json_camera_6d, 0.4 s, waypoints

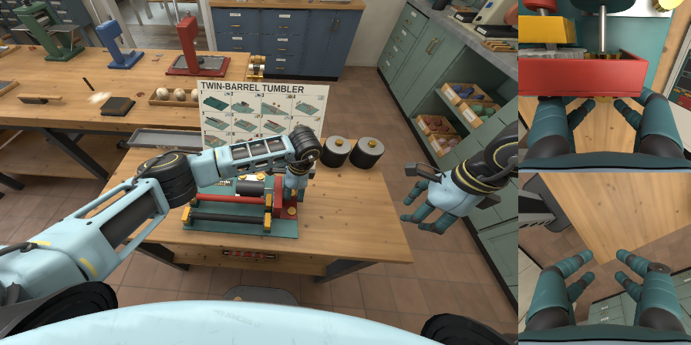R 361 93 431, 0 58 82, 53 -69 49, 30, tips 18 -23 131, 19 23 131, -19 23 131, -19 -23 131. L 108 64 623, 0 58 82, 8 -81 58, 29, tips 18 22 131, 19 -23 131, -19 -22 131, -19 22 131. Base. Camera 581, 0 -58 -81
{"right": {"position": [0.361, 0.093, 0.431], "rotation": [-0.846, -0.434, 0.309, 0.533, -0.691, 0.489], "gripper": 0.030, "thumb": [0.018, -0.023, 0.131], "index": [0.019, 0.023, 0.131], "middle": [-0.019, 0.023, 0.131], "ring": [-0.019, -0.023, 0.131]}, "left": {"position": [0.108, 0.064, 0.623], "rotation": [-0.997, -0.059, 0.048, 0.076, -0.814, 0.576], "gripper": 0.029, "thumb": [0.018, 0.022, 0.131], "index": [0.019, -0.023, 0.131], "middle": [-0.019, -0.022, 0.131], "ring": [-0.019, 0.022, 0.131]}, "base": [0.000, 0.000, 0.000]}

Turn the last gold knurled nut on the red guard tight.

{"right": {"position": [0.362, 0.093, 0.431], "rotation": [-0.846, -0.435, 0.308, 0.533, -0.691, 0.489], "gripper": 0.030, "thumb": [0.018, -0.023, 0.131], "index": [0.019, 0.023, 0.131], "middle": [-0.019, 0.023, 0.131], "ring": [-0.019, -0.023, 0.131]}, "left": {"position": [0.140, 0.063, 0.624], "rotation": [-0.997, -0.060, 0.044, 0.074, -0.812, 0.579], "gripper": 0.028, "thumb": [0.018, 0.023, 0.131], "index": [0.019, -0.022, 0.131], "middle": [-0.019, -0.021, 0.131], "ring": [-0.019, 0.021, 0.130]}, "base": [0.000, 0.000, 0.000]}
